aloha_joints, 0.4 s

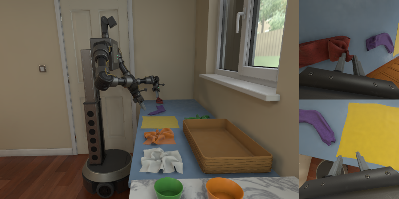R joints 12 55 -43 123 -52 -49 89, 388 -300 897, 40 16 -90, 39 -92 0, 42. L joints 24 -12 25 82 34 -106 -69, 531 237 873, 10 -48 -87, -32 -84 43, 22. Torso joints 896. Base. Camera 431 -1753 1299, 1 98 -22, 100 -1 -2
[0.416, -0.211, 0.439, 1.429, 0.595, -1.854, -1.209, 0.20, 0.209, 0.966, -0.743, 2.142, -0.900, -0.855, 1.562, 0.38, 0.896, 0.000, 0.000, 0.000]

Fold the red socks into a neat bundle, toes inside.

[0.435, -0.214, 0.412, 1.345, 0.668, -1.865, -1.300, 0.20, 0.209, 0.966, -0.743, 2.142, -0.901, -0.856, 1.562, 0.38, 0.896, 0.000, 0.000, 0.000]
